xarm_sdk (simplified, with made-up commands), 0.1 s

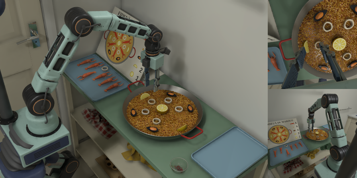R 560 -81 889, 1 0 -100, 13 -99 0, 47. Base. Camera -302 -1101 1898, 47 63 -61, 80 -59 0
arm.set_servo_cartesian([560.3, -81.1, 888.8, 179.8, -0.7, 7.7])
arm.set_gripper_position(291)
base.move(0.0, 0.0, 0.0)

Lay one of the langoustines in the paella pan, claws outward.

arm.set_servo_cartesian([542.0, -30.2, 888.8, 180.2, -0.3, 6.7])
base.move(0.0, -0.1, 0.0)
